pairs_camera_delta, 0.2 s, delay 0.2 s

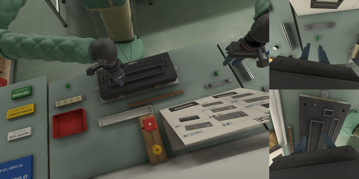R -81 -52 633, 9 35 93, -58 -75 33, 55. L 436 -122 604, 9 34 94, -99 -4 11, 28. Camera 665, -8 -34 -94

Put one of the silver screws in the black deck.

R: position x=-103 y=+34 z=+0 rotation rx=-2.8 ry=-11.2 rz=-30.6 | L: position x=+1 y=+0 z=+1 rotation rx=+0.0 ry=-0.1 rz=+0.0
